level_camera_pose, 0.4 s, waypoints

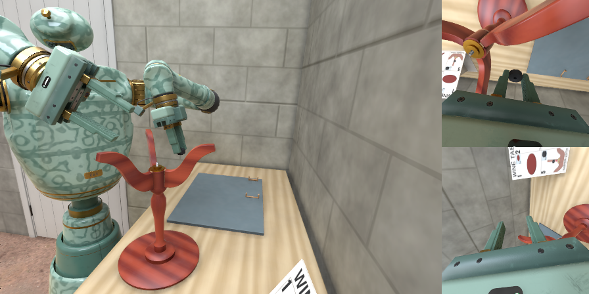R -167 68 371, 85 52 -2, -52 85 -8, 46. L -113 189 638, 30 95 -11, 29 2 96, 27. Base. Camera 505, 1 27 96, 100 -4 0
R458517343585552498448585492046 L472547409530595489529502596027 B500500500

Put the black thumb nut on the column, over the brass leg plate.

L460542392531594485542501591017
